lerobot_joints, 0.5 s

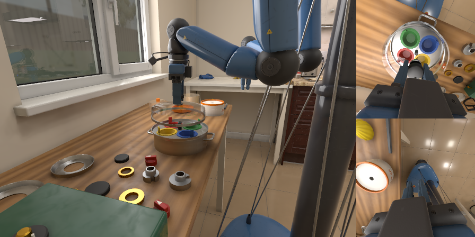R joints 25 -19 129 0 -110 28, 288 -312 148, 0 0 -100, -80 -60 0, 17. L joints 0 -16 132 0 -114 -151, 324 215 175, 4 0 -100, -49 87 -2, 38. Torso joints 837. Base. Camera -119 745 322, 61 -73 -30, -77 -64 -3
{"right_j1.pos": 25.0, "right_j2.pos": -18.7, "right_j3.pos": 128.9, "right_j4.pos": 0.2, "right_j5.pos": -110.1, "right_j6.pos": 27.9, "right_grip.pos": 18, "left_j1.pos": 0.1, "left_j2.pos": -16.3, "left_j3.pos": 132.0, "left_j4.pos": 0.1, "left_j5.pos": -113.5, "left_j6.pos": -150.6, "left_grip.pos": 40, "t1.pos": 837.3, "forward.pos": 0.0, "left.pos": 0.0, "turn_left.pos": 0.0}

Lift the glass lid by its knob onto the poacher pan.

{"right_j1.pos": 25.1, "right_j2.pos": -18.8, "right_j3.pos": 129.0, "right_j4.pos": 0.2, "right_j5.pos": -110.1, "right_j6.pos": 27.8, "right_grip.pos": 18, "left_j1.pos": -0.5, "left_j2.pos": -16.8, "left_j3.pos": 132.5, "left_j4.pos": 0.2, "left_j5.pos": -113.5, "left_j6.pos": -150.0, "left_grip.pos": 29, "t1.pos": 837.4, "forward.pos": 0.1, "left.pos": -0.1, "turn_left.pos": 0.0}
